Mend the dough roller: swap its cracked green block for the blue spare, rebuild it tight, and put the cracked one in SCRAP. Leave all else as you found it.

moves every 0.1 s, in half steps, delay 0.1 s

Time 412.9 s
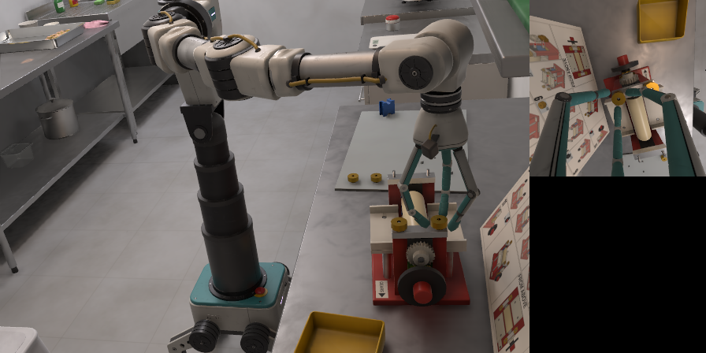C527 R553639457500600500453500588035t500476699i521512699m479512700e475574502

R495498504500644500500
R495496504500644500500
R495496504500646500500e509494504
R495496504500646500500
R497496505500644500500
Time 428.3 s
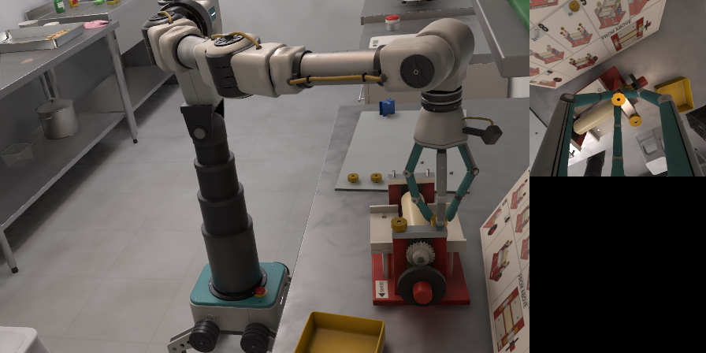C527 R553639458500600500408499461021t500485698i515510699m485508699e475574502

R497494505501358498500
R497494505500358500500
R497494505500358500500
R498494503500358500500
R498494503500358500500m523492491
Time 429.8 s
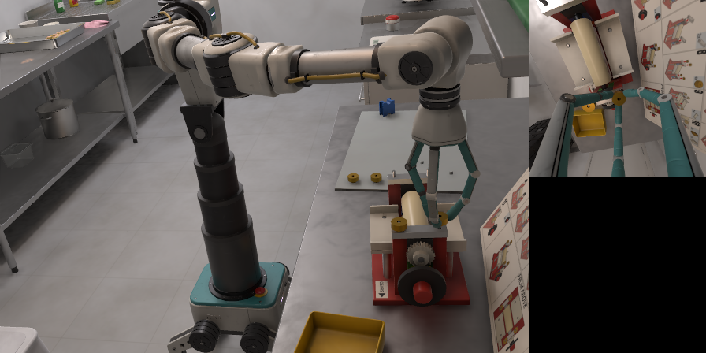C527 R553637458500600500555500417021t500485698i517509699m487510699e474573502

R463466548500516500500
R441478574500520500500
R426488597500524500500
R420498613501524498500e390514463
R419504622503524499500e396514472
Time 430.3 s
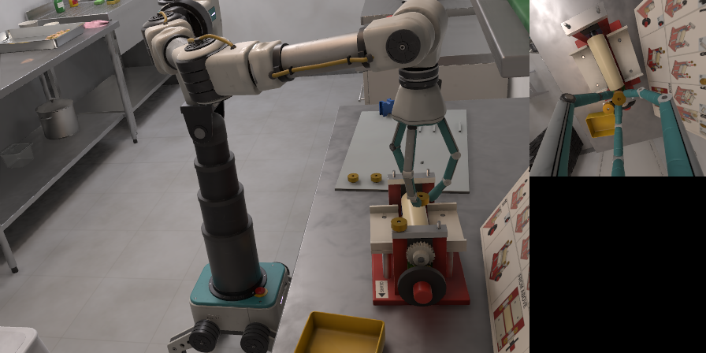C527 R545632468500600499546499411021t500485698i516509699m487509699e461573496

R422510624502524501500e408512480
R427516627502524501500e422514487
R433520629502524501500e436512491
R437522631502524501500i477490491m520489492
R441524631502524501500
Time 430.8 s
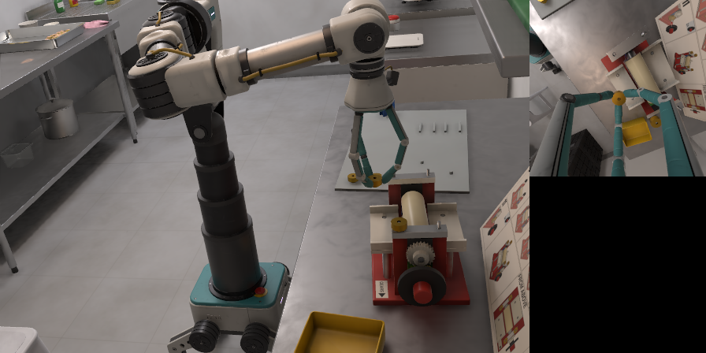C527 R529635496501600499528499404021t500485698i516509699m487509699e439575492

R447526633502524501500
R456528634503524499500
R462530636503524499500
R470534636502526501500
R478536637502526501500i477488491m521491492
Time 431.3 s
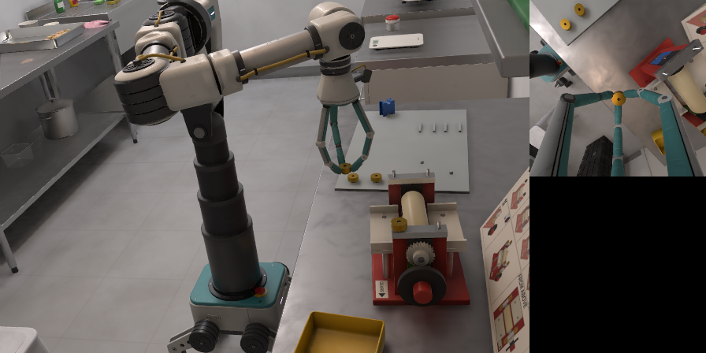C527 R519641523501600499511499401021t500485698i516510699m486509699e437577491

R488540636502526501500e556504506
R497542638503526499500
R506542636503526499500
R516544635503528499500
R526548630500528500500
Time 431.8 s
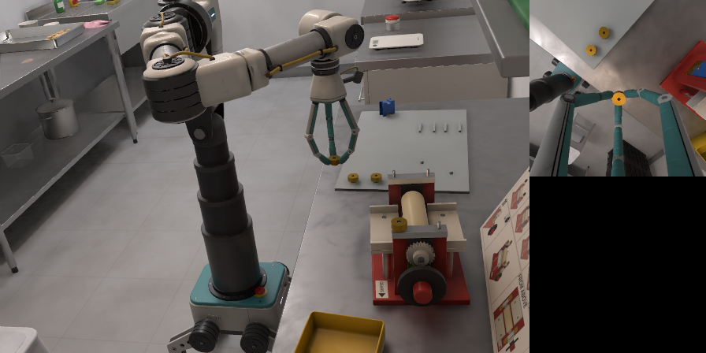C527 R518650552500600500492500400021t500485698i516509699m486509699e454579494

R534552629500528500500
R545554624500528500500
R550558620501530498500
R555562609501530498500e605532563
R554566599501530498500e592536564
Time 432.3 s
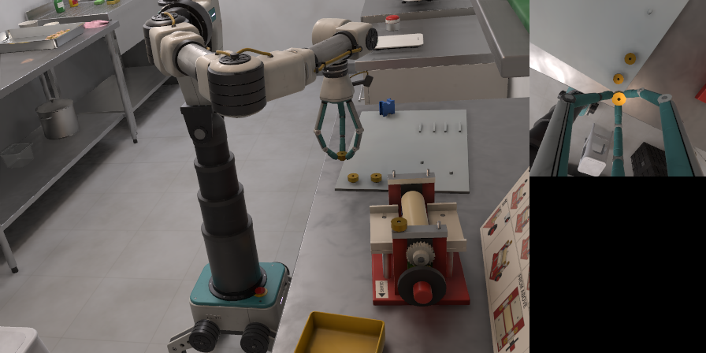C527 R525661575499600499474499403021t500485698i516509699m486509699e476583503

R543564572501526498500e565532550
R528560548501520498500
R512546522501512498500
R503530509
hold
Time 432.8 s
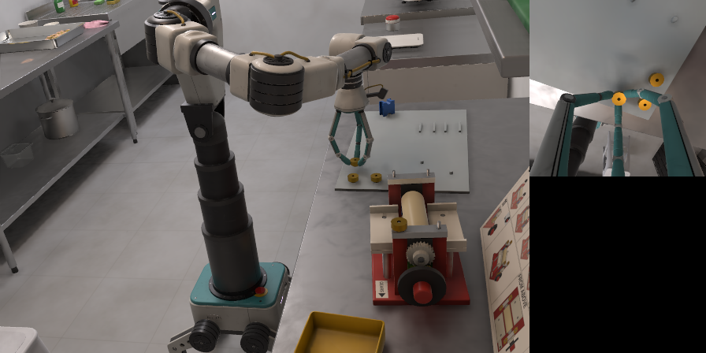C527 R534675589500600500457500410021t500485698i516509699m486509699e491591513

R499506502t500509497i483492493m516493494
Rt500503499i494497498m505498498
Rt500499500i501500500m499500500
Rt500499500i501500500m499500500
Rt500498500i501501500m499501500
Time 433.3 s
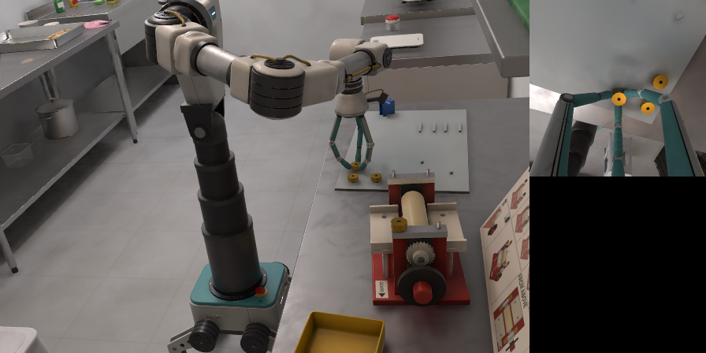C527 R534676589500600500457500410025t500483699i518510699m485510699e490591513

Rt500498500i501501500m499501500
Rt500497500i503502500m497502500
Rt500497500
Rt500497500i501501500m497501500
Rt500497501
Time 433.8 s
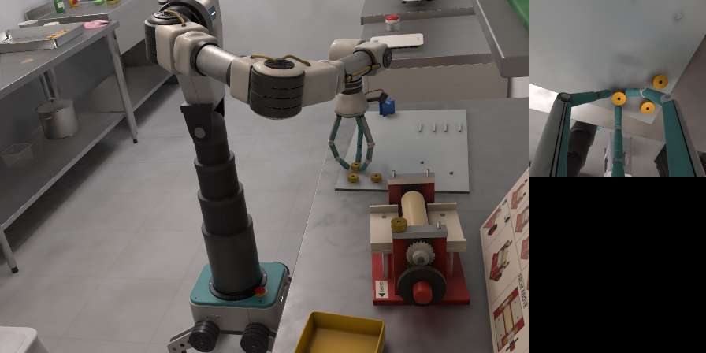C527 R534676589500600500457500410033t500479699i521512700m481512699e490591513

Rm498500500
R499498502
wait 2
R499482502500502500500
R499460497500510500500
R499434483500538500500
R498416463500570500500
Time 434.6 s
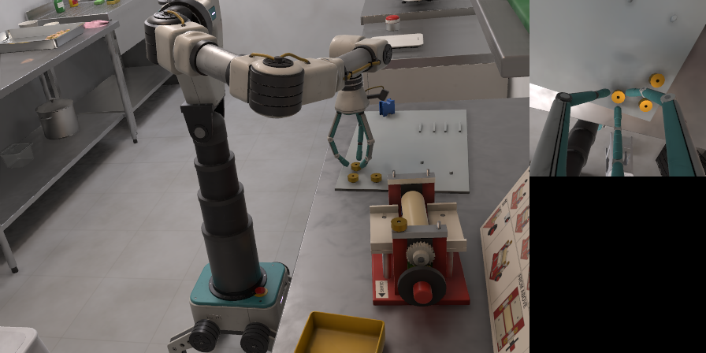C527 R534673589500600500454500411035t500476700i520512700m479512699e490590513

R499410437500596500500
R500412413500608500500
R500420399499612502500e427464451
R501426390499610502500e421464452
R500432385499608502500
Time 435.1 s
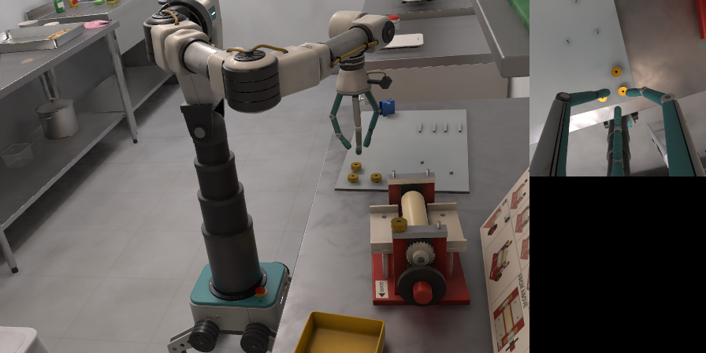C527 R534655573500600500408500462035t500476700i520512699m479512699e480583505

R499438382498608499500
R500442377498606499500
R500446377498606499500
R501448376499604502500
R501450376499604502500
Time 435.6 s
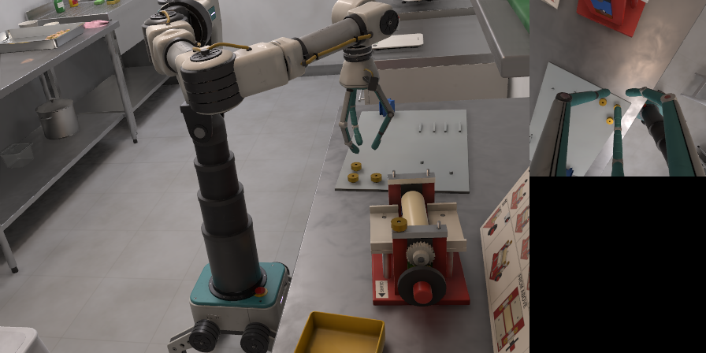C527 R535643547500600500407500538035t500476700i520512700m479512699e464578497

R501454376499604502500
R501456376498604499500e450484486
R499458375498604499500
R501460373498604499500
R499464372497606501500
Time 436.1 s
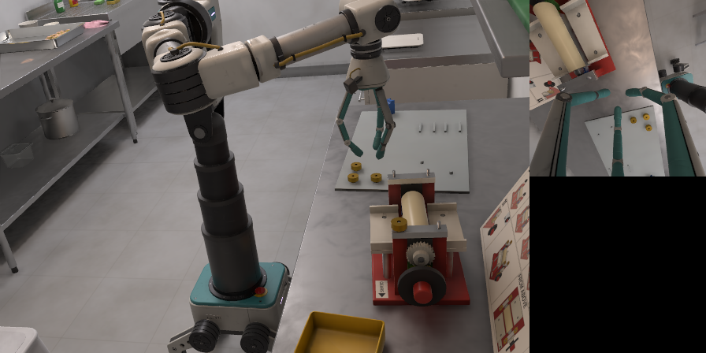C527 R535634520500600501459500591035t500476700i520512699m479512699e452575494

R500468370497608501500
R500472370497610501500
R500474370498610499500
R502478371498612499500
R501484373498614499500
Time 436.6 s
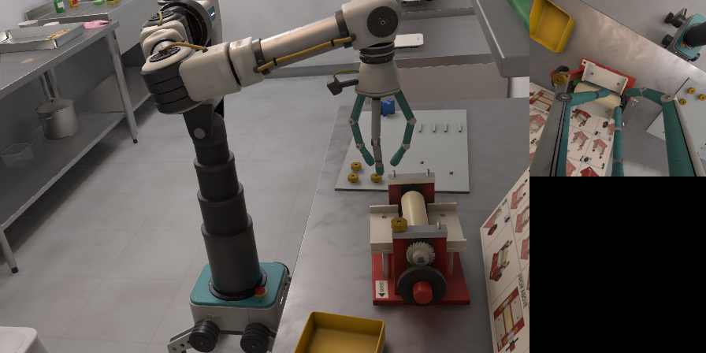C527 R536628492500600500537500593035t500476700i520512700m479512699e449574493

R500492377497614501500e518490505
R500500385497614501500e524492507
R499512396497614501500e529494507
R498524412498610499500
R499532437498594499500
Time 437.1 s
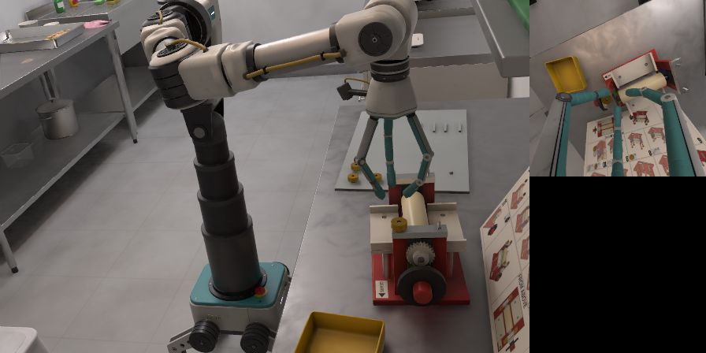C527 R536629467499600501594500535035t500476700i520512699m479512699e452572494

R498532463498570499500
R498524484497542501500
hold
hold
R498496503498502499500
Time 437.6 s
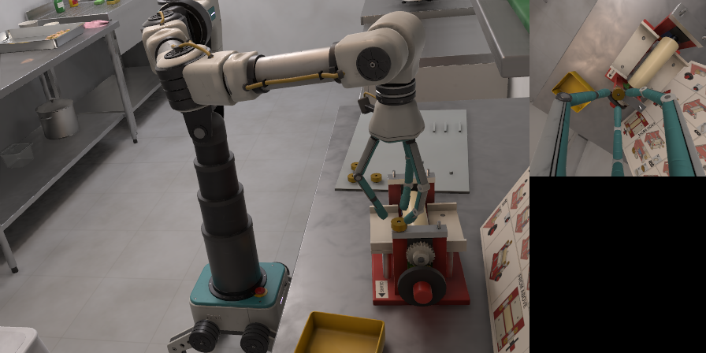C527 R537634460499600500600501496035t500476700i520512699m479512699e455574494

R497496505
hold
hold
hold
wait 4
R497508505500498500500
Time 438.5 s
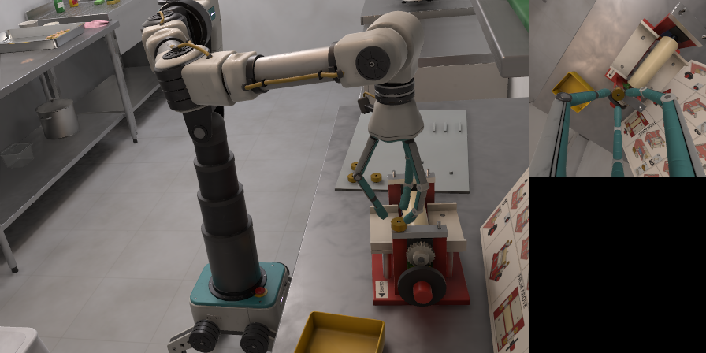C527 R536634460500600500600500495035t500476700i520512699m479512699e454574494

R497518505
R497526505
R498526503t500503500i498498500m502499500
R498516503500498500500t500505500i496497500m504498500
Rt500505500i496497500
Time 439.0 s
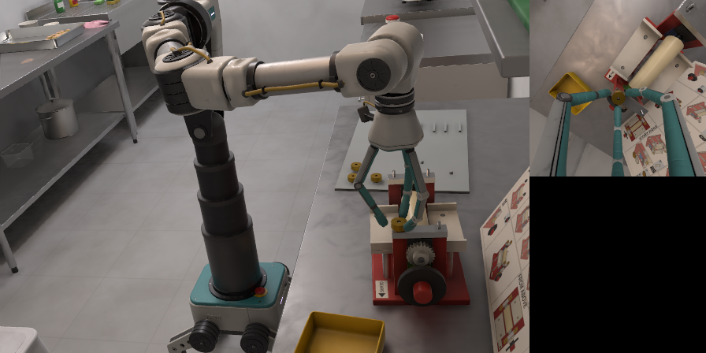C527 R536639460500600500600500496032t500478700i519511699m480511699e453575494

Rt500505500i496497500m504498500
R498498503t500505500i496497500m504498500
Rt500501500i499499500m500499500
Rt500506497i491495496m508495497
Rt500513495i483490493m515491494
Rt500517494i478488491m521488492
R498496503500474500500m520489492
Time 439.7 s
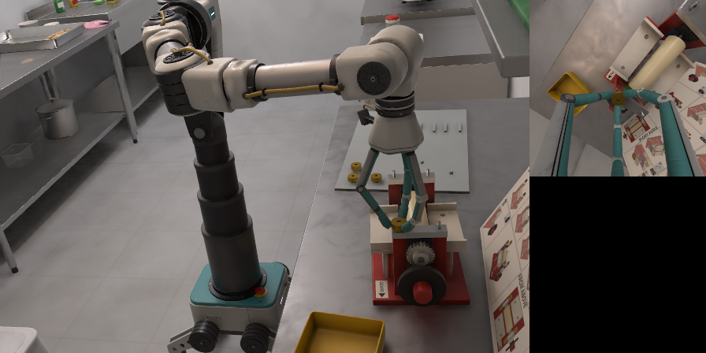C527 R536639460500600500600500497022t500484699i515509699m484508699e453576494

R498496503500430500500
R499496502500390500500t500515495i479487492m520491493
R499496502500366500500i480486492
R499496502500358500500t500510497i487489495m515496495
R499496502500356500500
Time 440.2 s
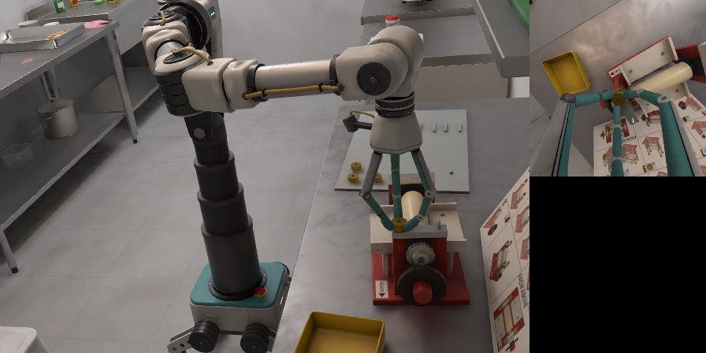C527 R536639460500600500583500555021t500485699i515510699m484508699e454576494

R501496503500356500500
R501496503500356500500
R499496504500356500500e507494500
R499496504500356500500
R499496504500356500500
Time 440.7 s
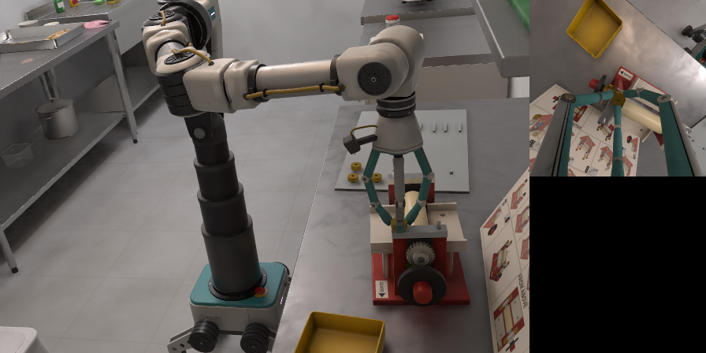C527 R537639460500600500505500600021t500484699i515509699m485509699e454576494

R499496504500356500500
R499496504500356500500
R498496506500354500500
R498496506500354500500
R497496505500354500500
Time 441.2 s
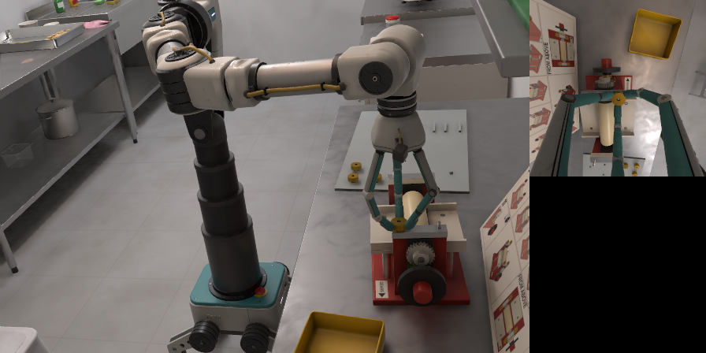C527 R537639460500600500416500555021t500485699i516509699m485509699e454575494

R497496505500356500500
R497496505500356500500
R497496505500356500500t500510497i485490494m515496495
R497496505502356501500e503496502
R495496504502356501500
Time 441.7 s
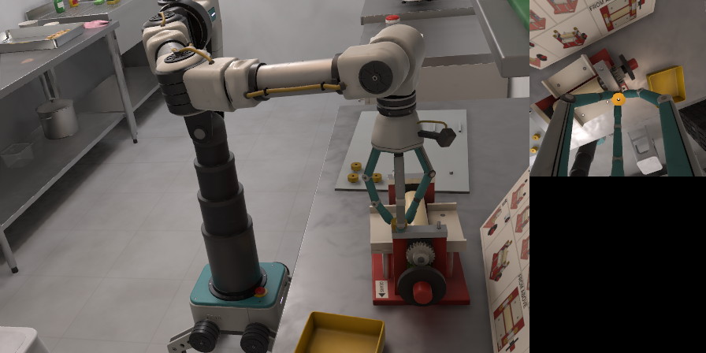C527 R537639460500600500416500446021t500485699i516509699m485509699e454576494

R496496502500356500500
R496496502501356498500i484490494m516495495
R496496502501354498500t500511497
R496496502500354500500t500512496i483489493m517494494
R496496502500356500500t500513496i481488492m519493493
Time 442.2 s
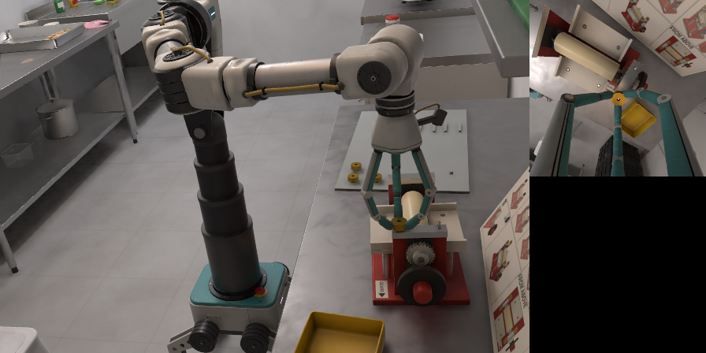C527 R537639460500600500505500400021t500484699i516509699m485509699e453575494

R498496503500380500500t500507498i490494496m510497497
R498496503500422500500t500499500i500500501m500500501
R498496503500486500500i501500500m499501500
R499496504500554500500t500498500i501501500m499501500
R499496504500606500500t500498500i502501499m499501499
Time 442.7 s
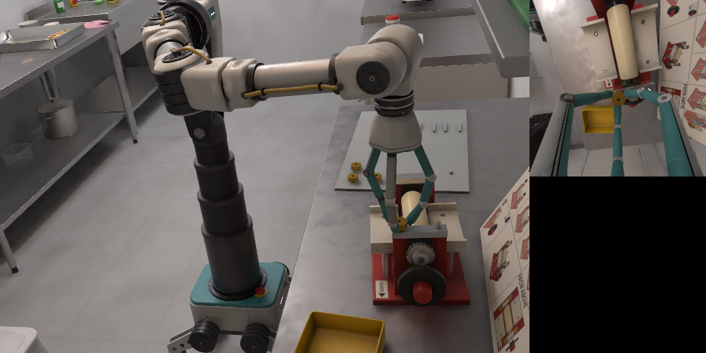C527 R536639460500600500559500420025t500483699i517510700m483510699e453576494

R499496504500634500500t500498500i502501500m498501500e509498501
R499496504500642500500t500495500i503502500m496502500
R501496503500644500500
R501498503500644500500m498501500
R499498502499644502500
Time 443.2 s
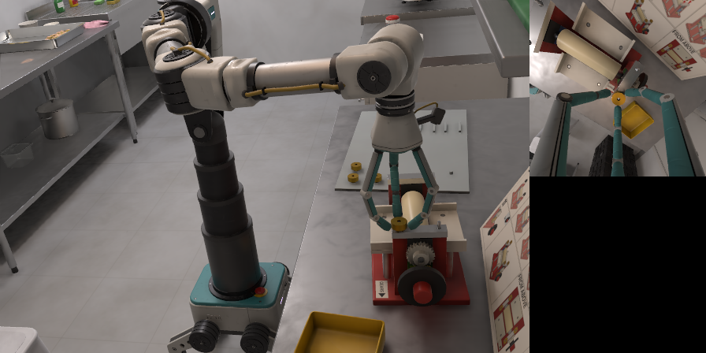C527 R537639460500600500479500402034t500477699i520512700m480512699e453575494

R499498502499644502500
R499496502498644499500
R499496502498644499500
R497496501498644499500
R497496501500644500500e507494500
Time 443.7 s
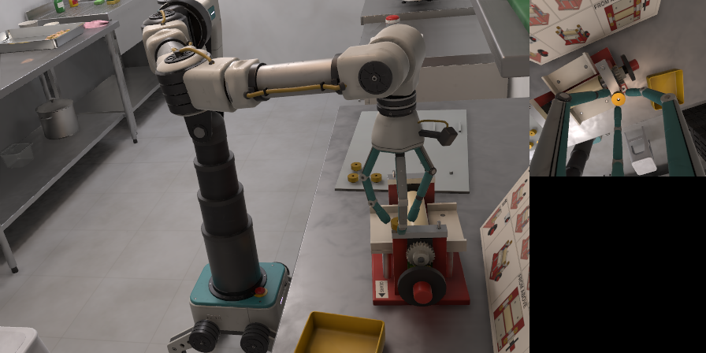C527 R537639460500600500402500479035t500477699i521512700m479512699e454576494

R499496502500644500500
R499496502500646500500
R498496503500646500500
R496498502500644500500
R496498502499644502500
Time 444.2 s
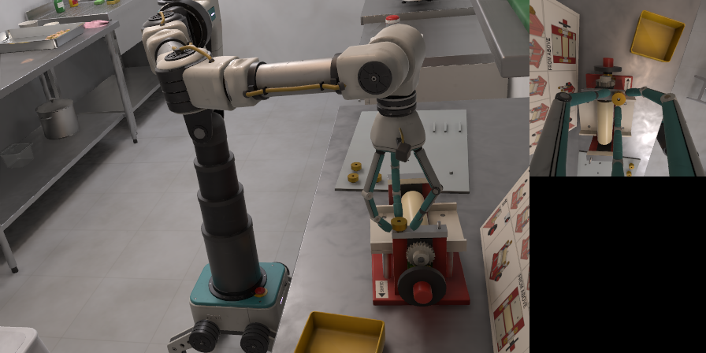C527 R537639460500600500426500567035t500477699i521512700m479512699e454575494

R496496502499644502500
R496496502500644500500
R495496504500644500500
R495496504500644500500
R495496504500644500500
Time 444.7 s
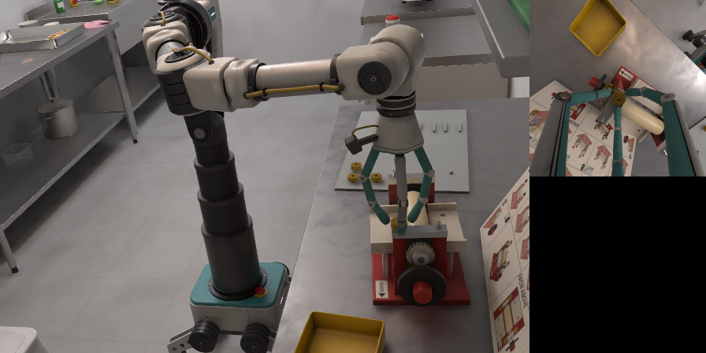C527 R537639460500600500520500598035t500477699i521512700m479512699e454576494

R497496505500644500500e503496499
R497498505500646500500
R497496505500646500500
R498496506500622500500t500504500i496497500m504498500
R498498503499578502500
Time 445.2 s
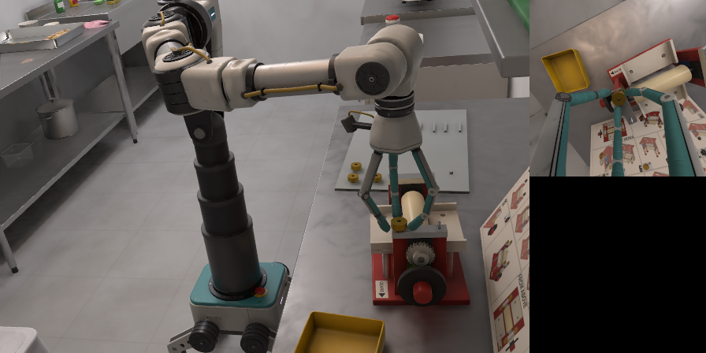C527 R536639460500600500595500531035t500477699i521512700m479512699e453575494

R498498503499538502500t500504500i496497500
Rt500504501i499500500m503498501
R498496503t500504500m503498500
Rt500505500m500499500
Rt500502499i498499499m502499499
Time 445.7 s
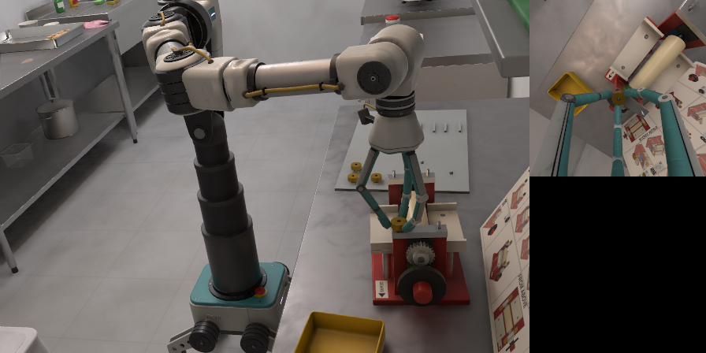C527 R536639460499600500600501497025t500484700i518510700m483509700e454575494

Rt500506498i490495497m509495497
R499496504501492498500t500510496i484491494m516492494
R498496503501452498500t500512496i484491494m516491494
R498496503500408500500m516493495
R499496502500374500500
R501494503500362500500t500510497i485490495
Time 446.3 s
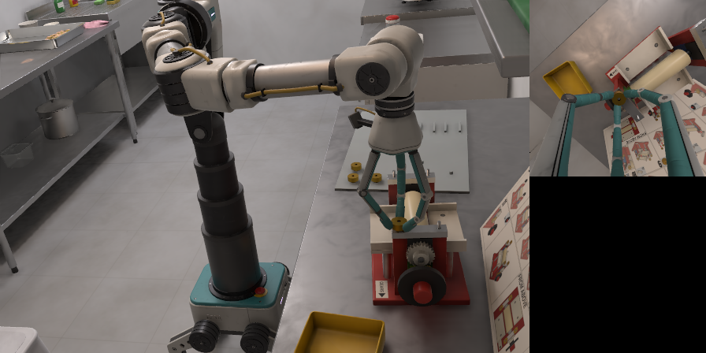C527 R536639460500600500596500528021t500485699i516510699m484508699e453576494

R501494503500358500500
R501496503500356500500
R499496504500356500500
R499496504500356500500i485490494m517494494
R498496503500356500500
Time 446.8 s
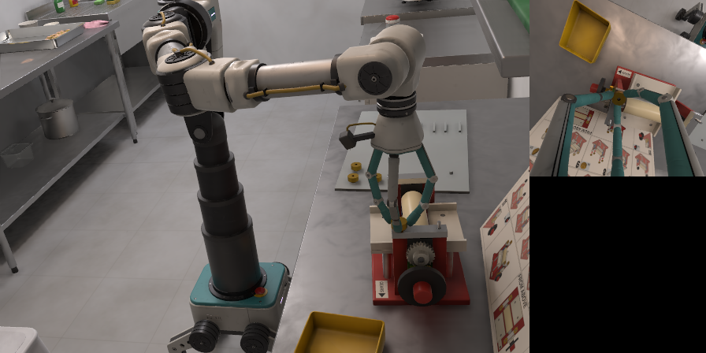C527 R537639459500600500526500597021t500485699i516510699m485508699e454576494

R498496503500354500500e506498502
R498494503501354498500
R498494503501356498500t500513496i483488493m520493493
R497496505500356500500t500514495i480487492m522492492
R497496505500356500500t500515494i479486491m523491491
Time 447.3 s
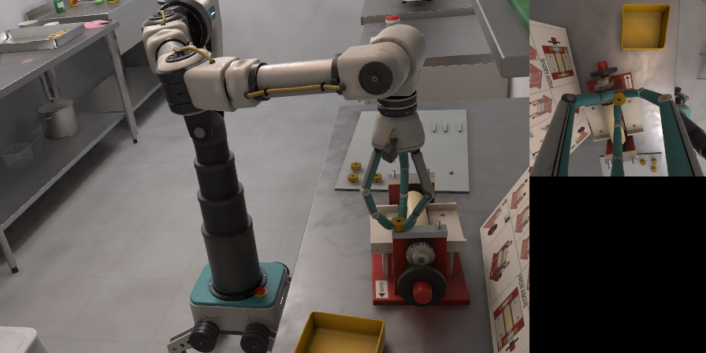C527 R537639460500600500429500571021t500486699i516510699m485508699e454575494

R497496505500356500500t500515495
R495494504500356500500
R495494504500356500500
R496494502500354500500e502496501
R496494502501356498500
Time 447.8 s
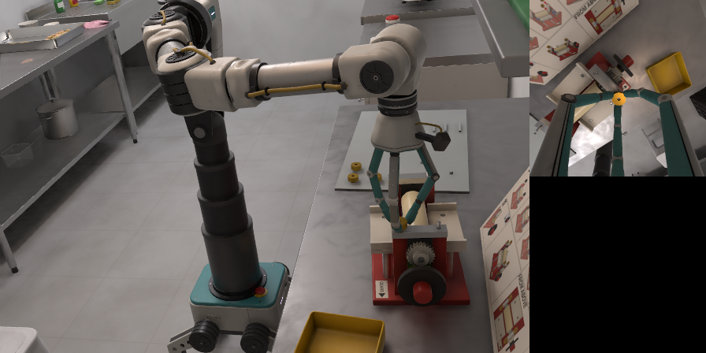C527 R537639460499600500403500474021t500486699i516509699m485508699e454576494

R496494502501356498500
R496494502501356498500
R496494502500354500500m523492491
R497494501498354499500
R497494501500356500500
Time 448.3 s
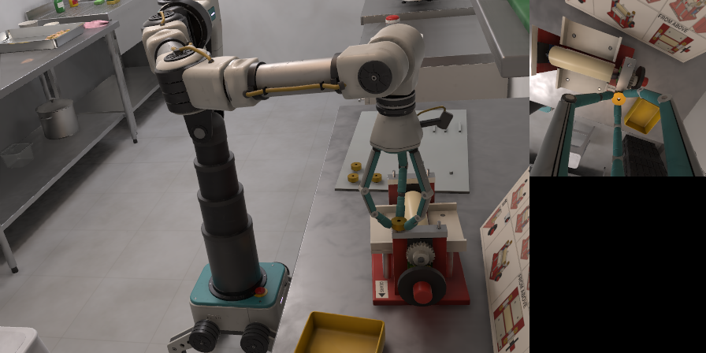C527 R536639461499600500484500401021t500485699i516509699m485508699e454575494

R497494501501356498500
R497494501501364498500t500512496i484490494m517494494
R499494502501400498500t500504499i494497499m506498499
R499494502500450500500t500499500i500501500m499500500
R501496503500522500500t500499500i501501500m499501500e506494502
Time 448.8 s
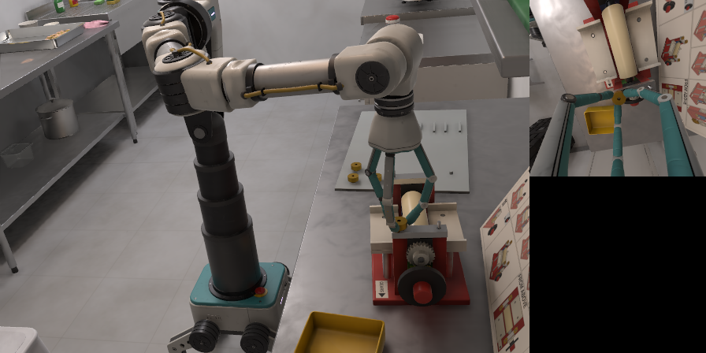C527 R536639460500600500562500422023t500484699i518509700m484508700e453576494

R501496506500582500500t500499500m499501500
R501496506498622499500t500498500i502501500m498502500
R499496504497638501500t500495500i504502500m496502500
R501498503499644502500t500494500i502502500
R499496504500644500500t500496500
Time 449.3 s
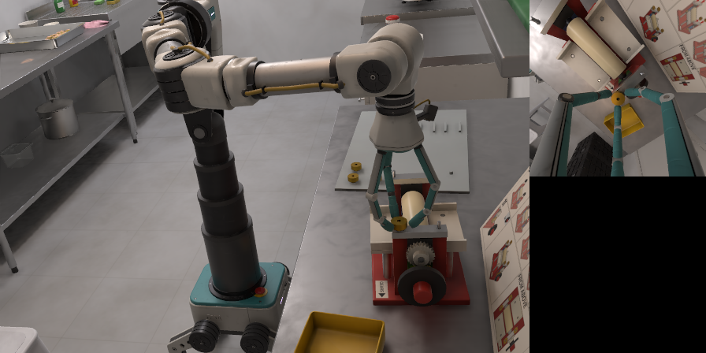C527 R537639460500600500500500400032t500479699i521511700m481511699e453575494

R499496504500644500500m499501500
R498496503498644499500
R499496502498644499500
R499496502498644499500
R499498502500646500500e506498502
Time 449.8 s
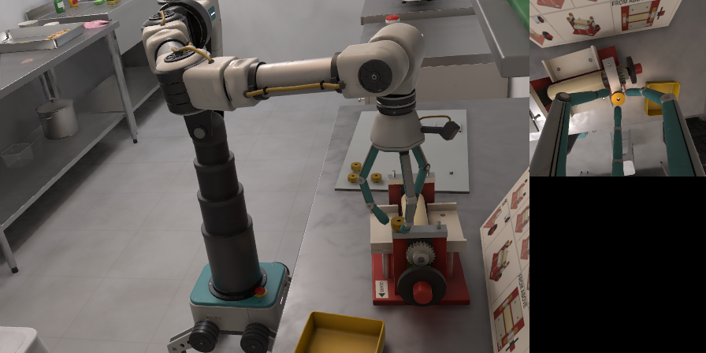C527 R537639460500600500414500450035t500476699i521512700m479512700e454575494

R499498502500646500500
R499496502500644500500
R499496502500644500500
R496496502500644500500
R496496502500644500500
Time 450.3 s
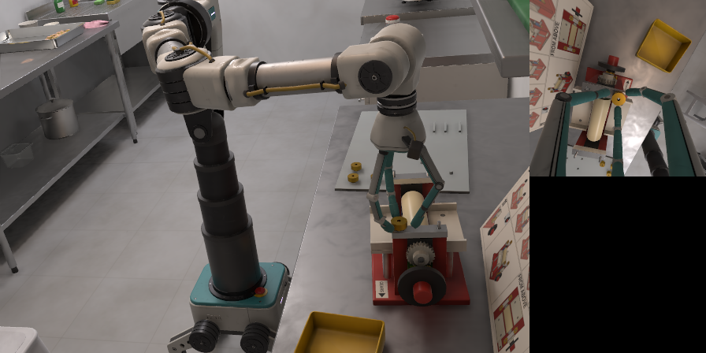C527 R537639460500600500413500550035t500476699i521512700m479512700e454575494

R496496502500644500500
R496496502499644502500
R496498502499644502500
R498498503499644502500
R497498505498646499500e501498498
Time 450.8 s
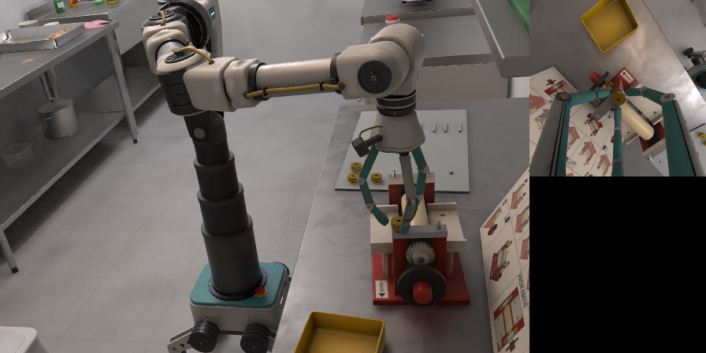C527 R537639460500600500499500600035t500476699i521512700m479512700e454576494

R497496505498646499500
R495496504498644499500
R497494505500644500500
R497498505500644500500
R498498506500638500500t500502500i497498500m502499500
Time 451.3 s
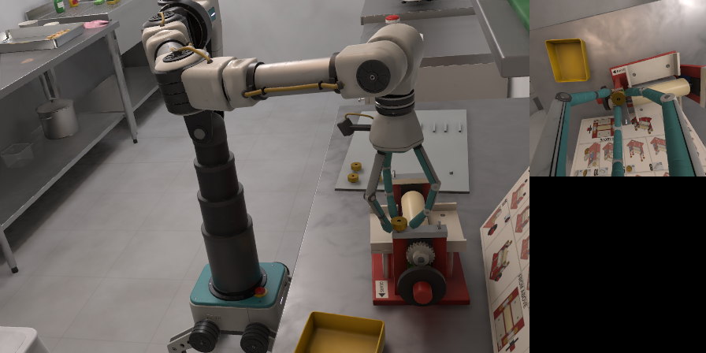C527 R536639460500600500591500541035t500476699i521512700m479512700e454575494

R497496505500600500500t500505500i495497500m504497500
R498496503500558500500m504497500
Rt500505500i495497500m504497500
Rt500505500i499500500m501500500
Rt500505500
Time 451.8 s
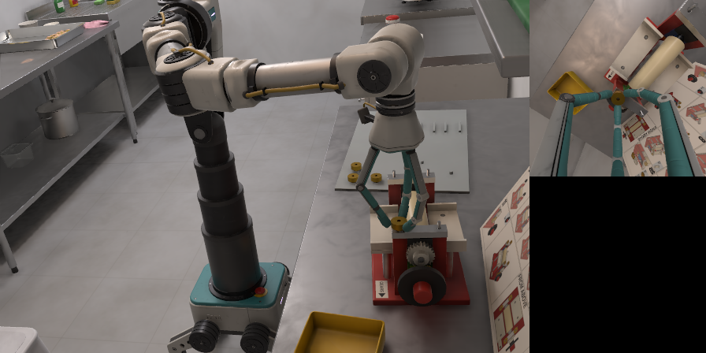C527 R536639460500600500600500497025t500482699i517509700m483510700e454576494

Rt500503499i493496498m506497498
Rt500508497i484491494m514491495
Rt500514494i477486490m521487491
R498496503t500516494i477487490m521487491
R498496503500492500500m521488492
